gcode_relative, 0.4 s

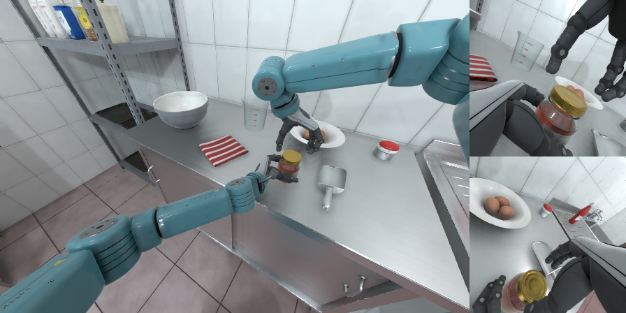R 490 -281 1030, 0 0 -100, -24 -97 0, 76, tips 15 2 124, 21 92 126, 4 92 125. L 490 -279 939, -3 -94 -34, -100 3 0, 84, tips 16 1 125, 21 -96 126, 4 -99 125. Camera 171 -20 1318, 73 -18 -66, -23 -97 0

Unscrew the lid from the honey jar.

T1 G91 G1 X0.3 Y-0.1 Z-1.2 A0.0 B-0.1 C-20.1 S76.1
T2 G91 G1 X0.2 Y-1.4 Z-0.9 A0.0 B0.0 C0.0 S70.1
T2 M100 (thumb) 0.1 -8.3 0.4
T2 M100 (index) 0.0 6.0 0.3
T2 M100 (middle) 0.1 6.8 0.0
